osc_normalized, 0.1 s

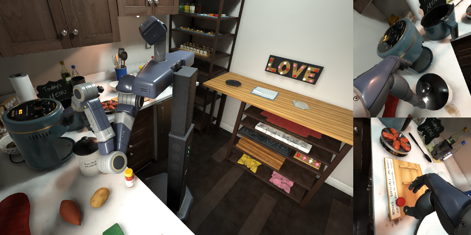R 400 -400 99, 0 0 -100, 87 50 0, 45, tips 15 17 125, 24 77 126, 6 76 126, -10 40 66, -22 39 60. L 270 372 282, 0 0 -100, -100 0 0, 96, tips 15 12 123, 21 -106 124, 4 -106 125, -13 -107 122, -28 -104 102. Base. Camera -386 853 818, 28 -78 -56, -93 -37 5

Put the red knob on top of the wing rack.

[-0.002, 0.004, -0.089, 0.003, 0.004, -0.013, 0.06, 0.000, 0.000, 0.000, 0.000, 0.000, 0.000, 0.000, 0.000, 0.000, 0.000, 0.000, 0.000, 0.000, 0.000, 0.000, 0.000, 0.000, 0.000, 0.000, 0.000, 0.000, -1.00, 0.000, 0.000, 0.000, 0.000, 0.000, 0.000, 0.000, 0.000, 0.000, 0.000, 0.000, 0.000, 0.000, 0.000, 0.000, 0.000, 0.000, 0.000]
